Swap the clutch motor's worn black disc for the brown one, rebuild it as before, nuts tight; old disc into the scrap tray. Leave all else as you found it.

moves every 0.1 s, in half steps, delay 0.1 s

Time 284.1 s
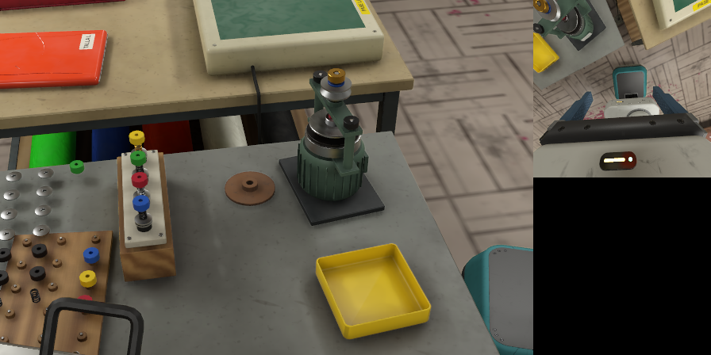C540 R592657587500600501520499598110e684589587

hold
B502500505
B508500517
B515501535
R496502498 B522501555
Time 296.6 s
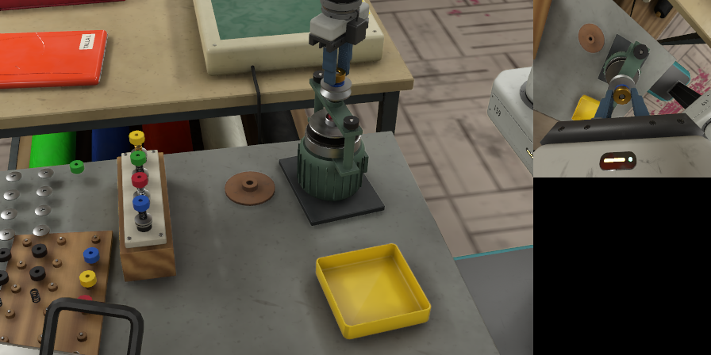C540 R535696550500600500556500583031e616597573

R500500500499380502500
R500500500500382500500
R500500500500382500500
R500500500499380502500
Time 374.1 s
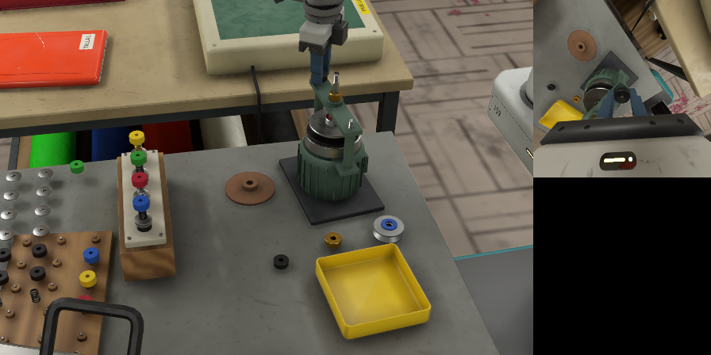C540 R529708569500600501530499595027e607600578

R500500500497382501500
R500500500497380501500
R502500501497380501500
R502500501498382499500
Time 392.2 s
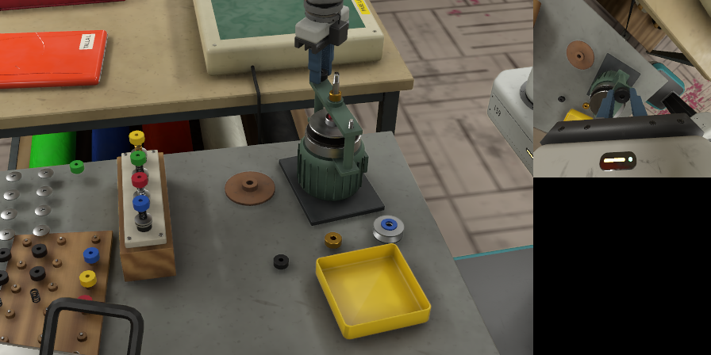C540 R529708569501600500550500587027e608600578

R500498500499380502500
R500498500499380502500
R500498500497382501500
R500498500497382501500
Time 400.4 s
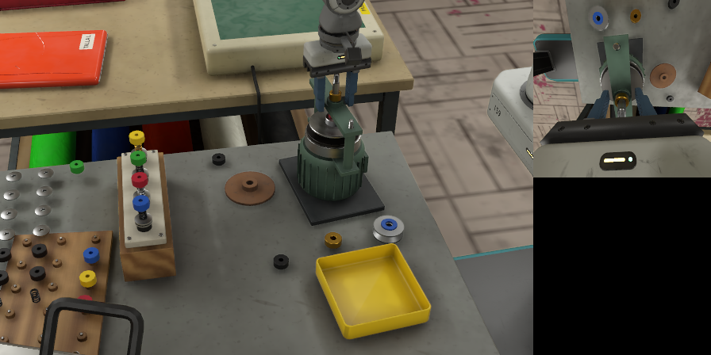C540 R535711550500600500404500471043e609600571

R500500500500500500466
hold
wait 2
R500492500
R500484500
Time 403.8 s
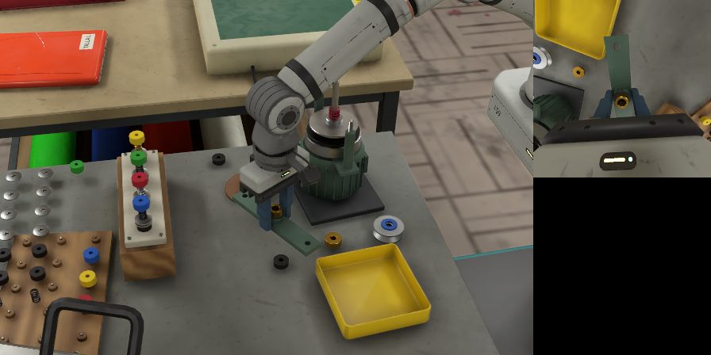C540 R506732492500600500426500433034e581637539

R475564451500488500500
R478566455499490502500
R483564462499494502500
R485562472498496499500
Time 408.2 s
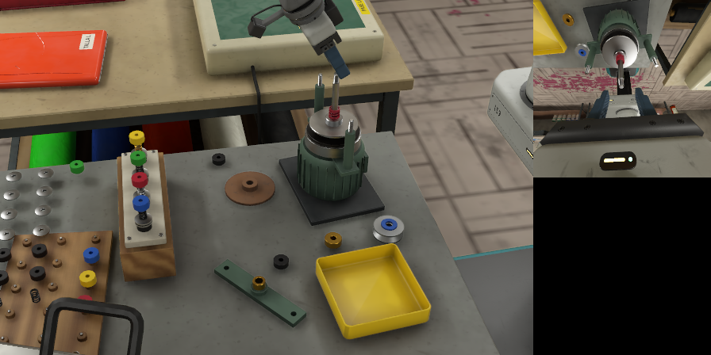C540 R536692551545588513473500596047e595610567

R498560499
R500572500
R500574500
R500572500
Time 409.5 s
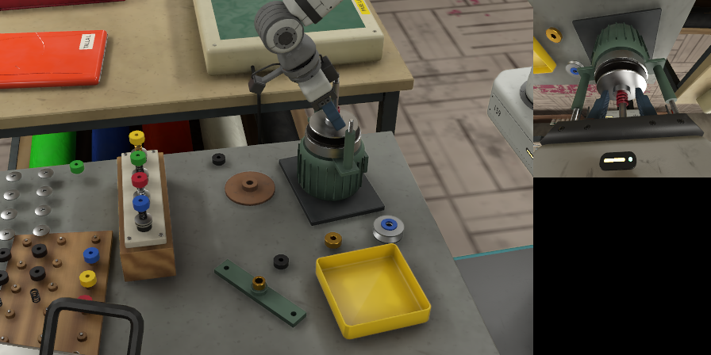C540 R536718550545588513473500596046e586618564

R500500500500500500463
hold
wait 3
R500494500
R500486500
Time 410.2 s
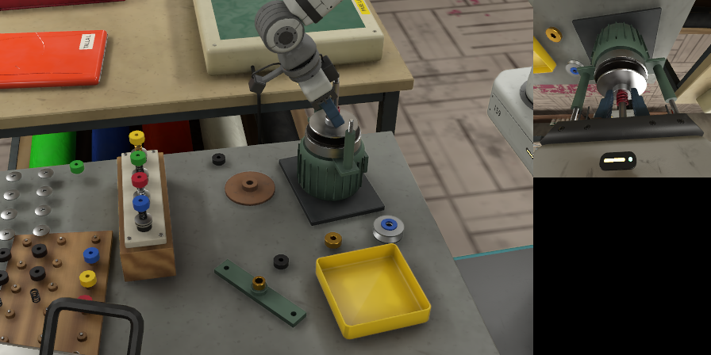C540 R536718551545588513473500596032e586618564

R500470500
R500456500
R500440500
R500432500
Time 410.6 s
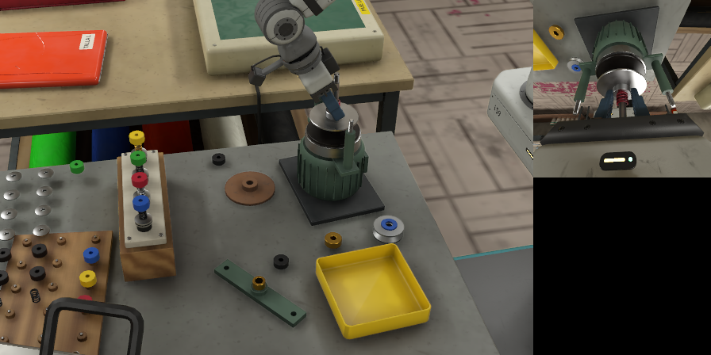C540 R536713550545588513473500596032e588616565

R500430500
R500430500
R500430500
R500432500
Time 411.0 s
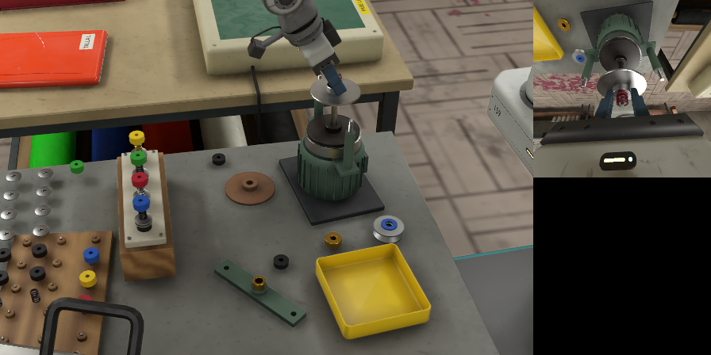C540 R536699550545588513473500596032e592612566

R499440497
R495448493
R485462486498498499500
R474478476498496499500
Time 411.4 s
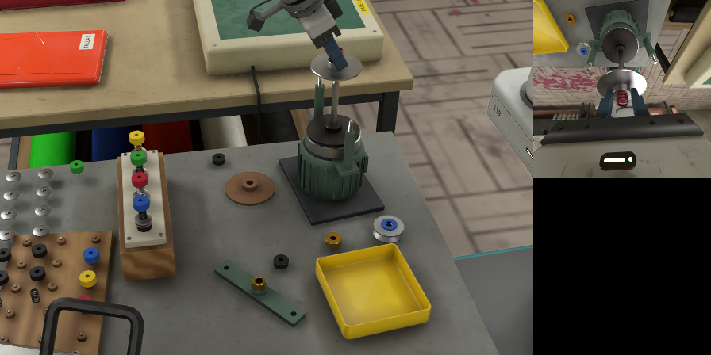C540 R535686550545588513473500596032e595609567

R463496463500494500500
R456510455500494500500
R451526450500492500500
R450538452500492500500
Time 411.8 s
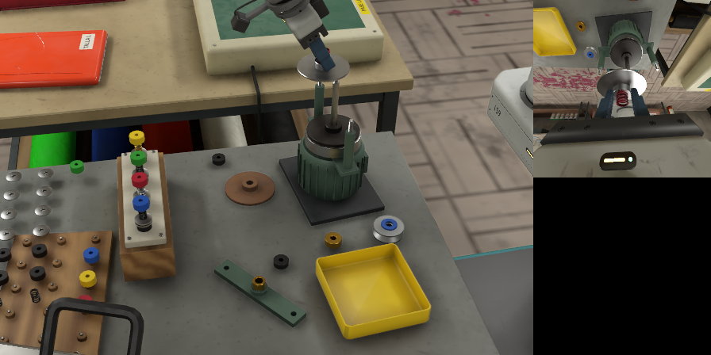C540 R528684542545588514469500595032e589616563

R454546454500492500500
R458552458500492500500
R465560464500492500500
R468564466499492502500
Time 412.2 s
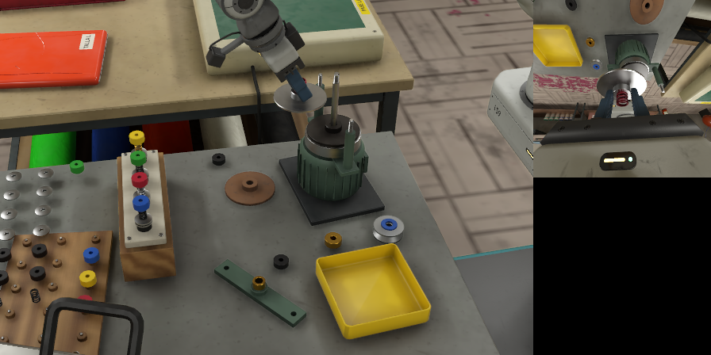C540 R518694533544588517464500593032e578629555

R473568470499492502500
R474570476500492500500
R479574480500492500500
R482574482500492500500
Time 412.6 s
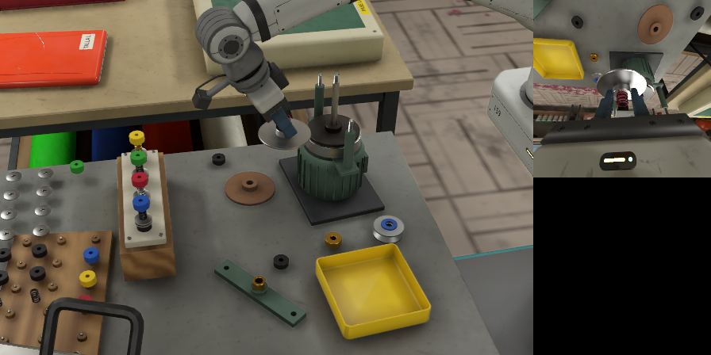C540 R512709526543588519458500591032e572642550

R485574486500492500500
R486576488500492500500
R489578490500492500500
R493578492499492502500
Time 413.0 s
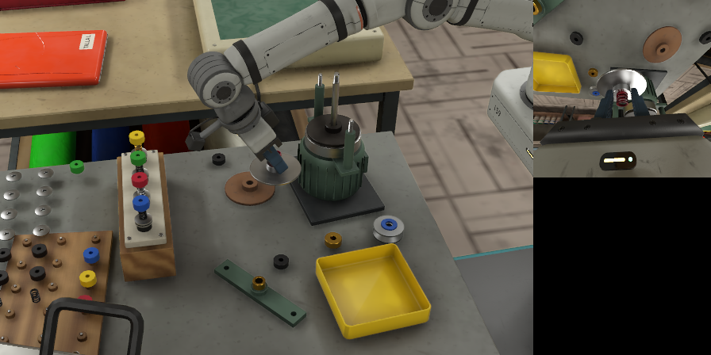C540 R508726523542588522453500588032e567654546

R496578494499494502500
R497576496500496500500
R496572498500496500500
R498566499
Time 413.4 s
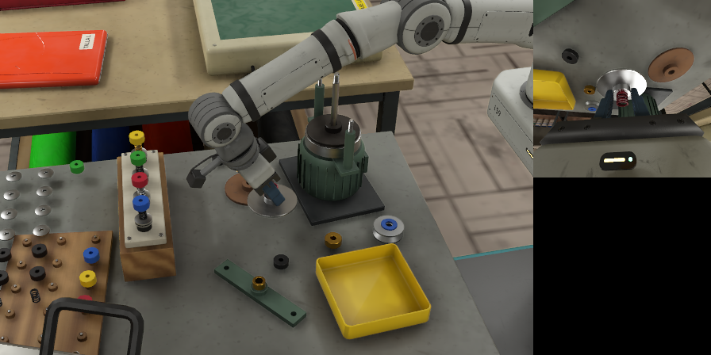C540 R507743522541588524449500586032e565664544

R501552498
R500538500
R500526500
R500516500
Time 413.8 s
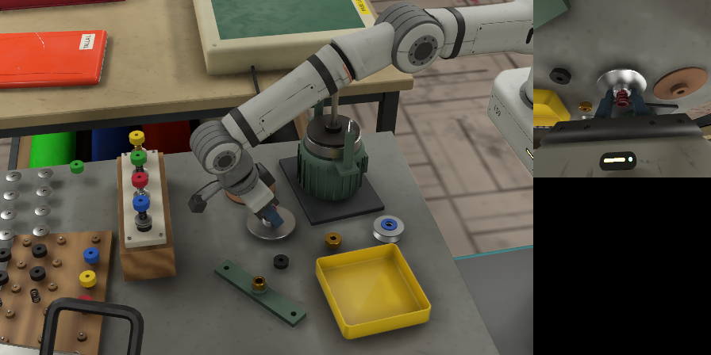C540 R506755521540588524448500585032e563672543

hold
hold
R502502501500500500510
R502500501500500500513
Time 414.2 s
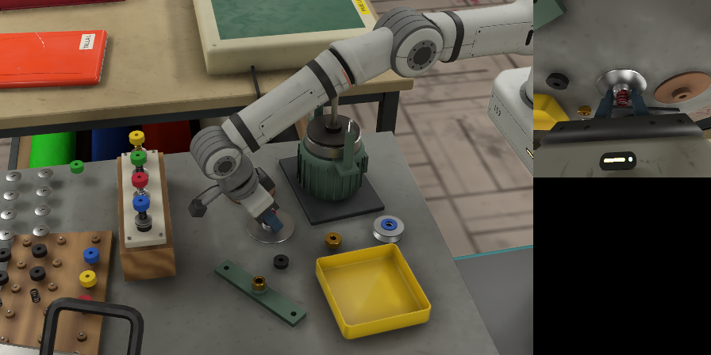C540 R506757521540588524448500585032e563674543

hold
hold
R500498500
R500496500
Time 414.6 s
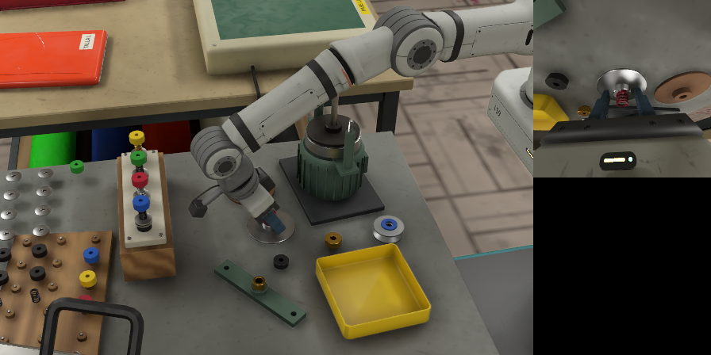C540 R506757521540588524448500585045e563673543

R500486500
R502468501
R504436505
R511408510500502500500
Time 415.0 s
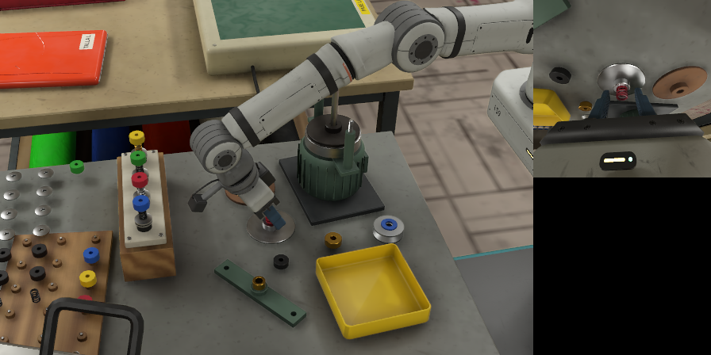C540 R507752521540588524448500585045e563671543

R526390524500506500500
R537386537500510500500
R546384546500514500500
R550388551501516498500
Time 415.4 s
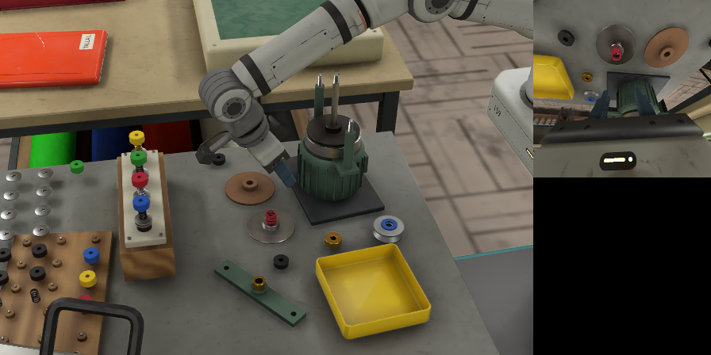C540 R512729527541589522452500588045e569650547

R554392552501516498500
R556394553501516498500
R557394556500514500500
R557398559500514500500
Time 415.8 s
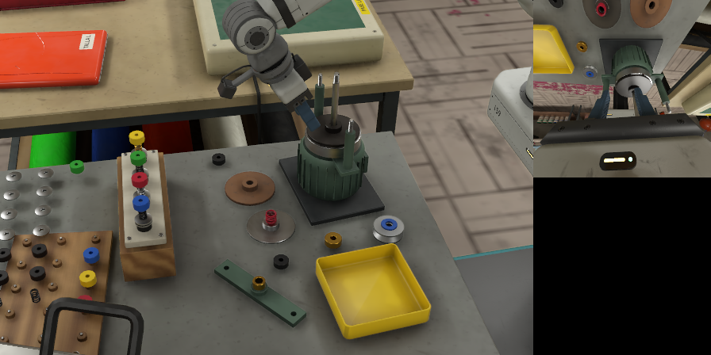C540 R524706538543589517463500593045e580627557

R553412554501514498500
R546432546501514498500
R531466532501510498500
R518492518
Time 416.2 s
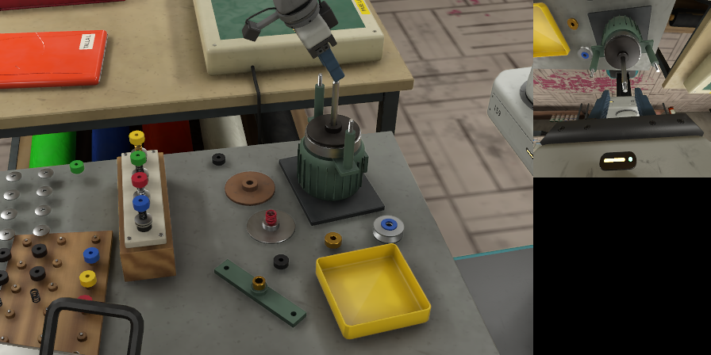C540 R534690549544589513472500596045e593612566

R508504506
R502502501
hold
hold
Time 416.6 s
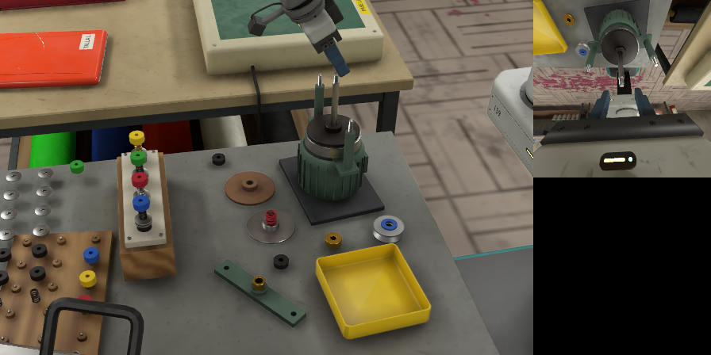C540 R536690550545588513473500596045e595610567

R500514500
R500530500
R500552500
R500570500
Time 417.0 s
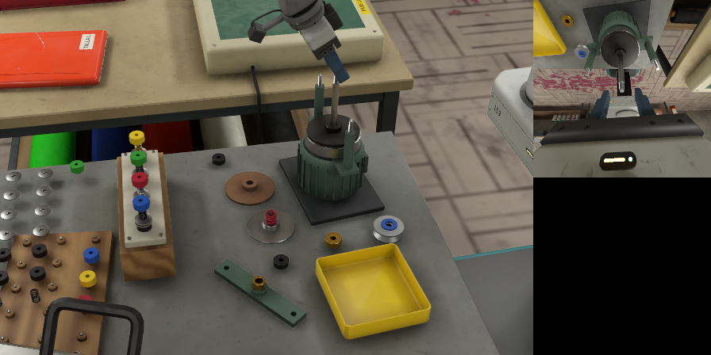C540 R536694550545588513473500596045e594610567

R500582500
R498582499
R500580500
R500574500
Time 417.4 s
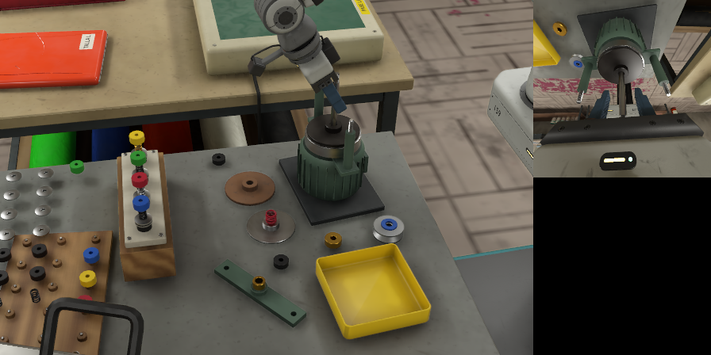C540 R535711550545588513473500596045e589615565

R500558500
R500536500
R502516501
hold
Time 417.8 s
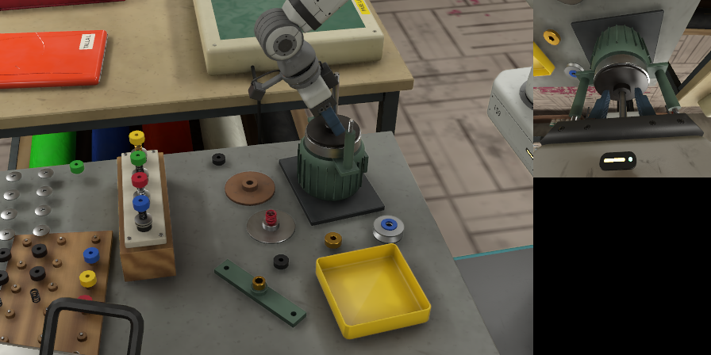C540 R536722550545588513473500596045e585619564

R500500500500502500500
R500500500500502500460
R500500500500500500460
R500498500500500500460
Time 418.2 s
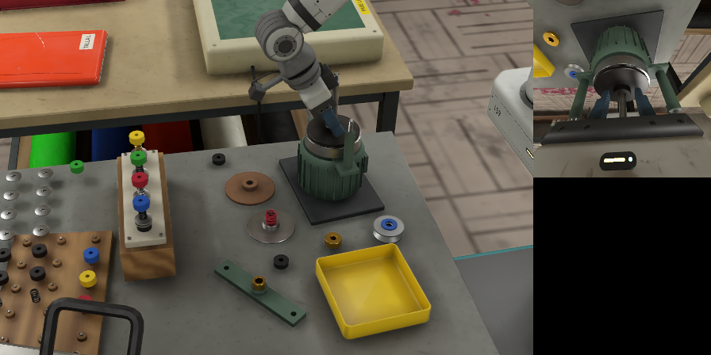C540 R536722550545588513473500596041e584619564

R500498500500500500463
hold
hold
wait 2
R500484500
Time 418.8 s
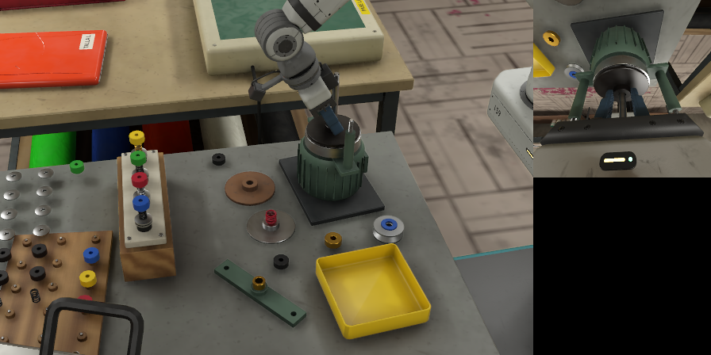C540 R536722550545588513473500596031e584619564

R500468500
R500446500
R502430501
R502420501
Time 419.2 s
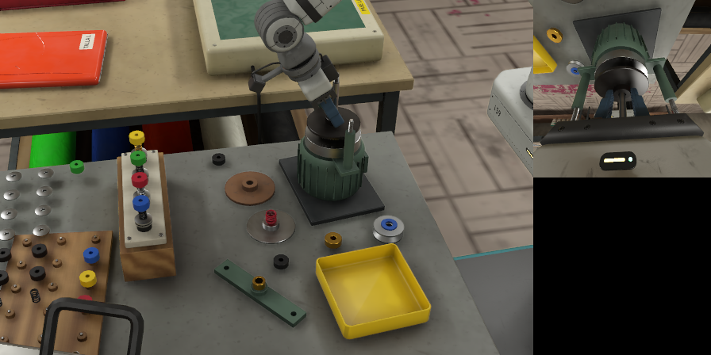C540 R536716550545588513473500596031e587617565

R500420500
R500422500
R500422500
R501422498
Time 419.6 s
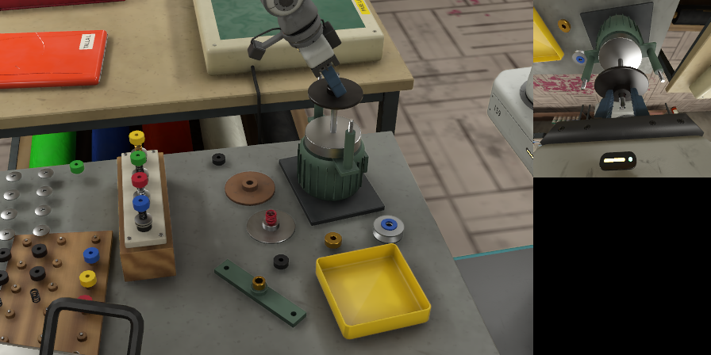C540 R536700550545588513473500596031e592612566

R503424495
R504440475
R509464453
R512498423
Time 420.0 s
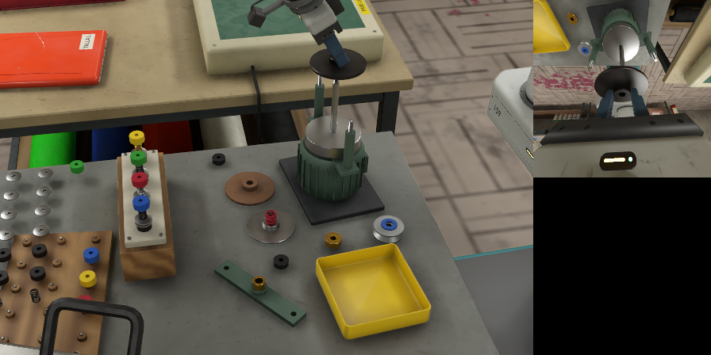C540 R536684548545588512473500596031e596609567

R517528401
R518550390
R517562392
R518570395
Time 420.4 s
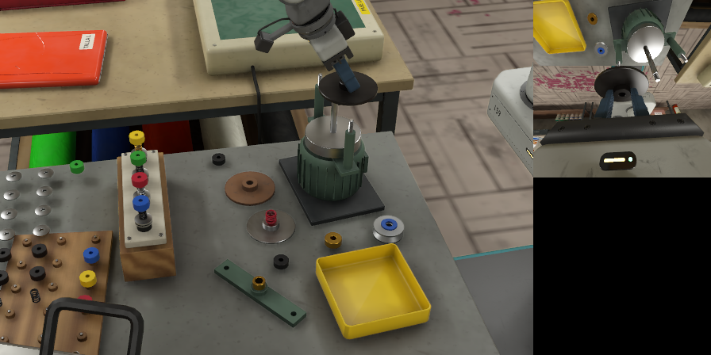C540 R539688529545588513473499596031e595612558

R516574398
R515578400
R516580403
R516584407
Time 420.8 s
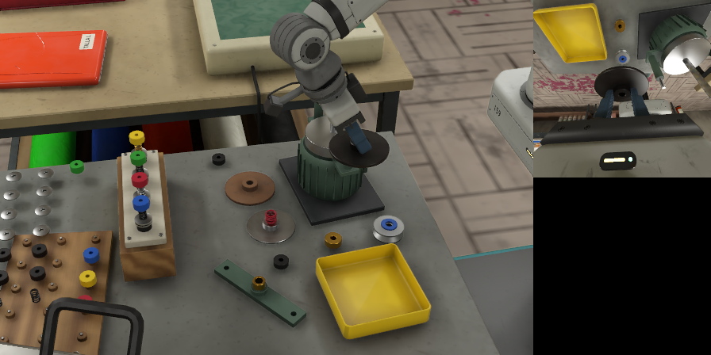C540 R543704507545588513473499596031e591621545

R514588411
R513594414
R512598421
R510598437
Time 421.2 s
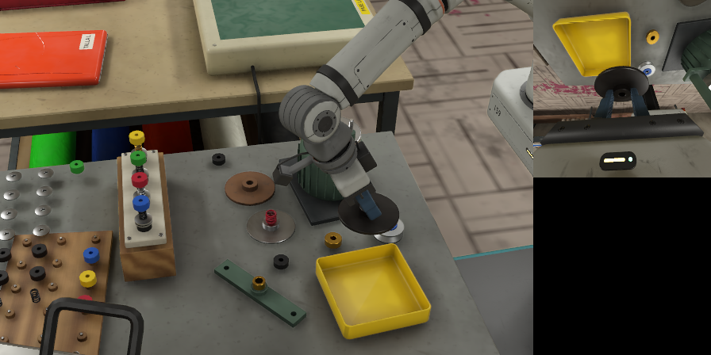C540 R546723488545588513473500596031e587634532

R508592454
R504570475
R501544489
R500520500
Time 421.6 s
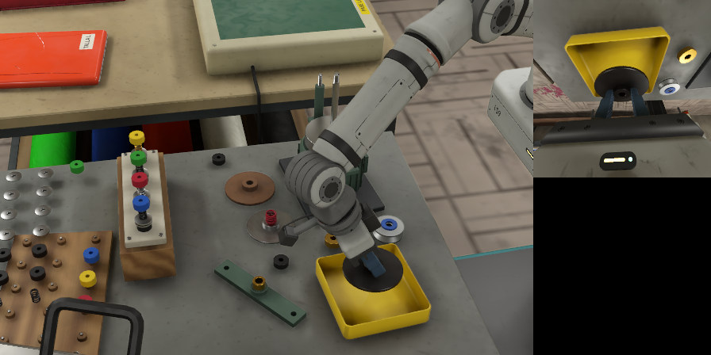C540 R548742477545588513473500596031e584648524

R499506502
hold
hold
R502510501
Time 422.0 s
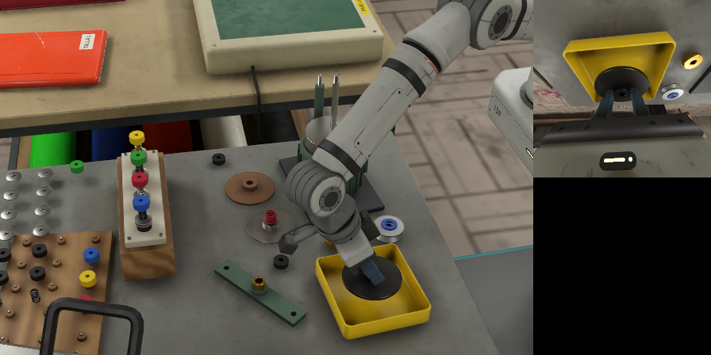C540 R548745477545588512473500596031e584649523

R502526501
R502542501
R500548500
R500540500
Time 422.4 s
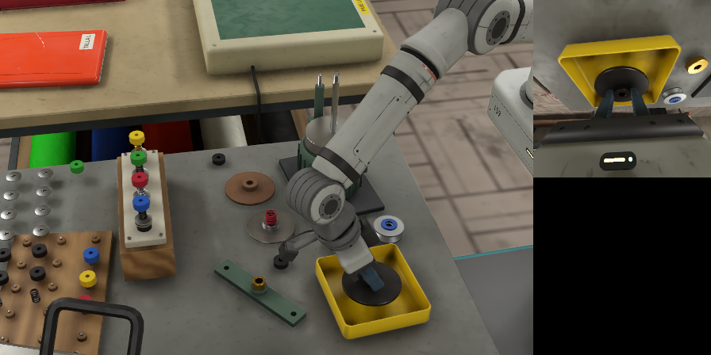C540 R548750477545588513473500596031e583652523

R500524500
hold
R500502500
hold
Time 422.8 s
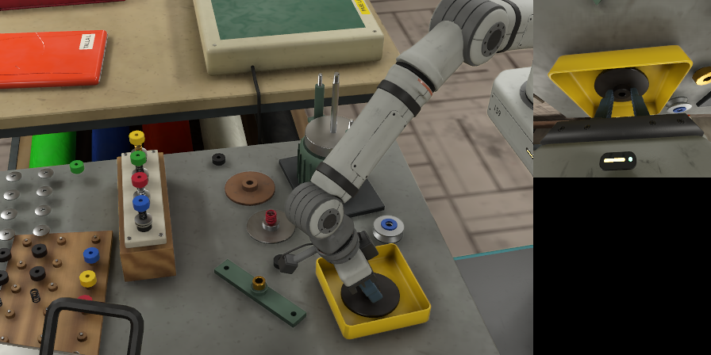C540 R548755477545588513473500596031e582655522

hold
R500500500500500500510
R500498500500500500514
hold
hold
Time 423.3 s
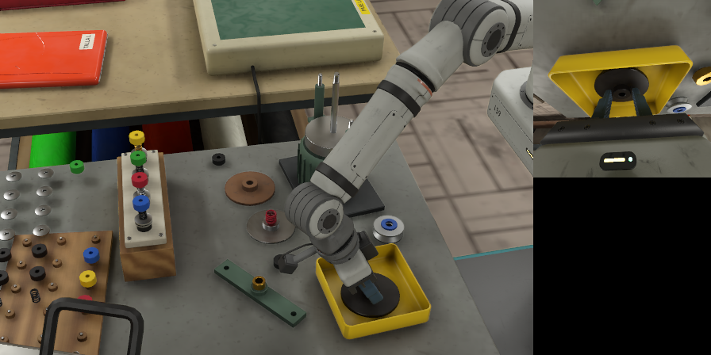C540 R548755477545588513473500596042e582655522

hold
R502498501
R502488501
R500474500
R498456504
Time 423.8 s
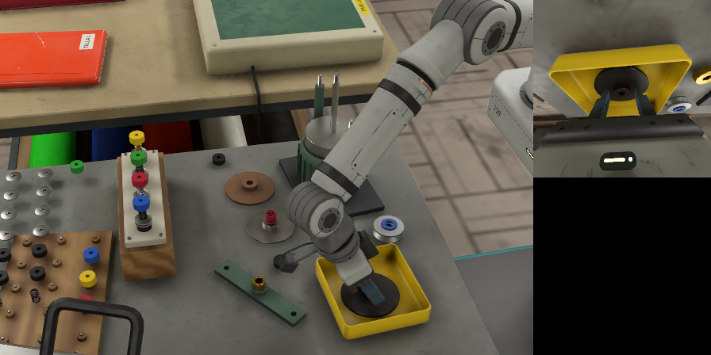C540 R548754477545588513473500596045e582654522

R492444512500502500500
R475444535500508500500
R457458561500514500500
R439474583500520500500
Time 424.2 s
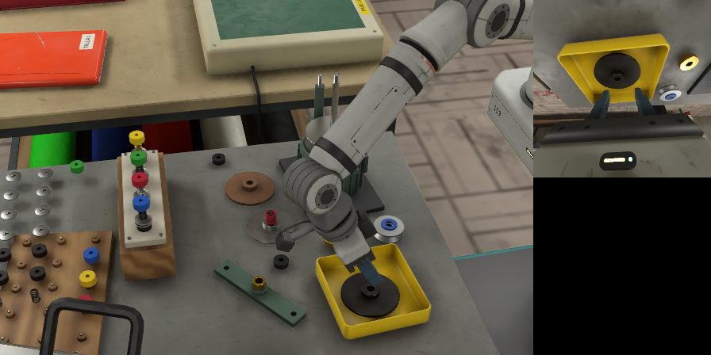C540 R546744480545588511476500597045e583648526

R431486595500526500500
R429496599501528498500
R428500600500528500500
R427506598500526500500
